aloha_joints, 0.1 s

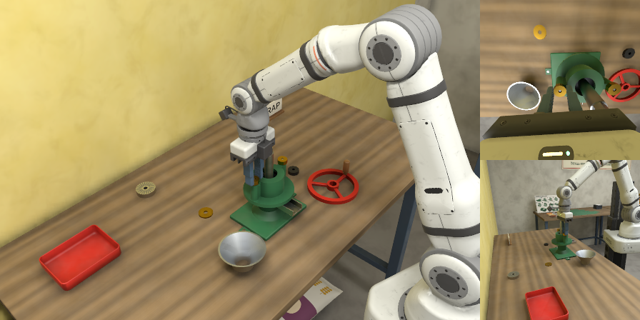R joints 71 22 107 0 52 -4, 218 -469 980, -1 1 -100, -92 -38 0, 25. Torso joints 481. Base. Camera 644 321 1709, -35 -72 -60, -88 46 -3
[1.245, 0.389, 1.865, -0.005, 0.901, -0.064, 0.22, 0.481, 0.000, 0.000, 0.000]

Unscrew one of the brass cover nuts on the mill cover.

[1.246, 0.388, 1.866, -0.002, 0.899, -0.590, 0.00, 0.481, 0.000, 0.000, 0.000]
